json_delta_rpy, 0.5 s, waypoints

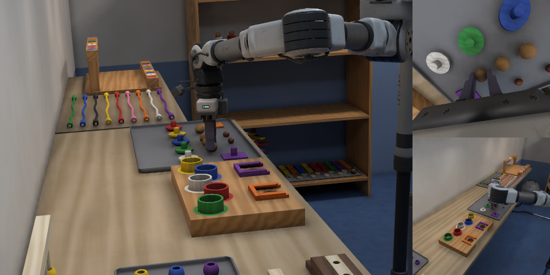R 669 -85 27, 0 1 -100, -30 -95 -1, 25. Base. Camera 920 1574 481, -14 -96 -25, -99 15 -5

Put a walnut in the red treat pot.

{"arm": {"position": {"x": 9.3, "y": 64.4, "z": 46.4}, "rotation": {"roll": -0.3, "pitch": 0.3, "yaw": -13.7}, "grip": 0.18}, "base": {"forward": -0.2, "left": 0.4, "turn_left": 0.0}}
